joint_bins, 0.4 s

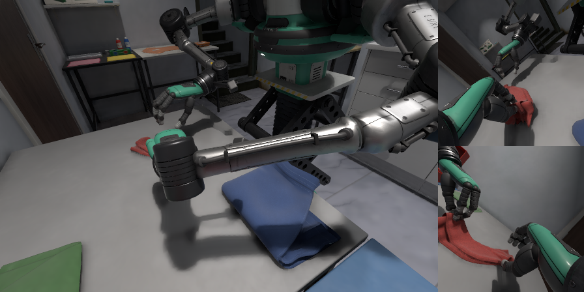R joints 85 34 -117 128 -12 -88 109, 450 -15 223, 57 8 -82, 81 11 58, 40, tips 15 19 124, 21 74 125, 4 74 125, -13 75 122, -27 77 110. L joints 61 54 -68 83 135 -67 -91, 475 150 200, -4 -43 -90, 9 90 -43, 0, tips 14 -38 124, 21 -53 126, 3 -52 126, -13 -47 122, -27 -49 109. Torso joints 246. Base. Camera 540 515 487, -34 -75 -57, -89 45 -5

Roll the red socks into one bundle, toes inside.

128 128 128 128 128 128 128 106 128 128 128 128 128 128 128 128 128 128 128 128 128 128 128 125 127 130 122 134 124 122 0 128 128 128 128 128 128 128 128 128 128 128 128 128 128 128 128 128 128 128
